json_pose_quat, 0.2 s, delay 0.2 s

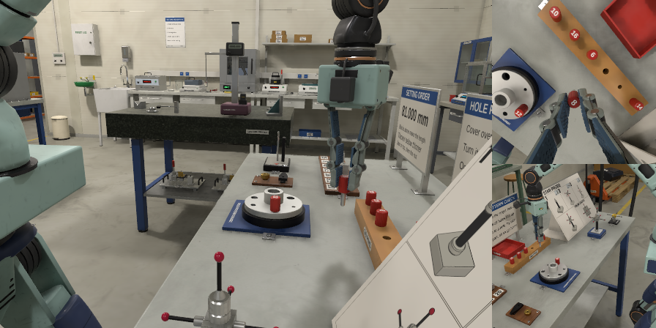R 586 107 130, 2 0 -100, 82 -58 1, 18. Base. Camera 440 -460 301, -4 96 -26, 100 5 2
{"arm": {"position": [0.586, 0.107, 0.130], "rotation": [0.003, 0.888, 0.461, 0.008], "gripper": 0.018}, "base": [0.000, 0.000, 0.000]}

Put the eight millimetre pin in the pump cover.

{"arm": {"position": [0.524, 0.188, 0.130], "rotation": [0.001, 0.888, 0.461, 0.006], "gripper": 0.000}}
